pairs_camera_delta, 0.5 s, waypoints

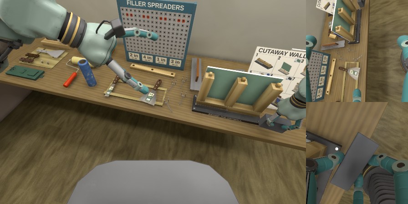R 556 90 659, 15 59 79, -35 78 -52, 42, tips 0 -33 146, 22 16 145, -21 16 145. L -39 -98 395, 71 24 66, 20 83 -52, 142, tips 0 82 147, 71 -41 147, -71 -41 147. Base. Head 0 52. Camera 690, 0 -62 -78

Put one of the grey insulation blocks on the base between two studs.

R: position x=-94 y=-53 z=+5 rotation rx=+13.4 ry=-0.5 rz=-7.5 grip=-14 thumb thumb_x=+0 thumb_y=+11 thumb_z=-3 index index_x=-4 index_y=-6 index_z=-2 middle middle_x=+3 middle_y=-7 middle_z=-1 | L: position x=+0 y=+0 z=+0 | base forward=+0 left=-1 turn_left=+0.0
